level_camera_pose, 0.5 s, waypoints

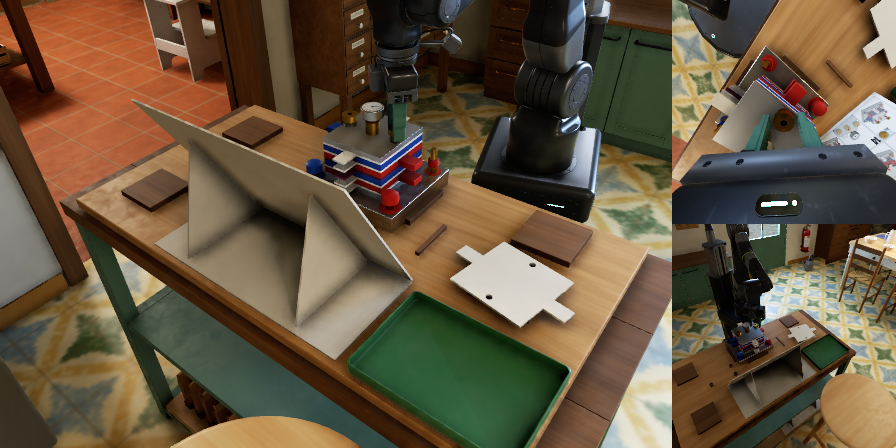R 77 472 857, 0 100 0, 9 0 -100, 38. Base. Camera 645, -4 62 78, 100 6 0
R519618464500600500509500400038 B500500500

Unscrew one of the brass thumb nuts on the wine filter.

R519616464500600500478500402039
